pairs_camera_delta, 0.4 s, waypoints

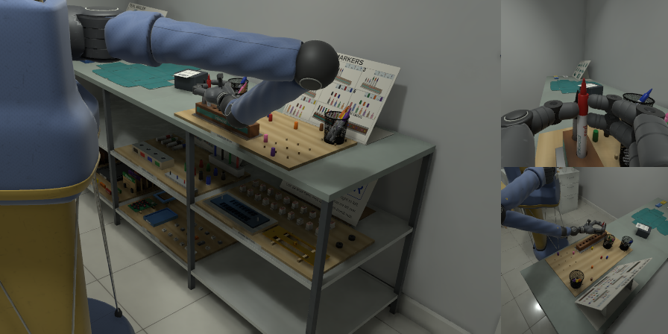R -159 -313 1851, -37 -41 83, 93 -10 35, 10, tips 0 -19 158, 15 13 160, -15 14 160. Base. Camera 1462, 4 -90 -43

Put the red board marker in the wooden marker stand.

position x=+0 y=+10 z=+4 rotation rx=+0.0 ry=+0.0 rz=+0.1 grip=-10 thumb thumb_x=+0 thumb_y=+8 thumb_z=-4 index index_x=+0 index_y=-7 index_z=-3 middle middle_x=+0 middle_y=-6 middle_z=-3 | base forward=+0 left=+0 turn_left=+0.0
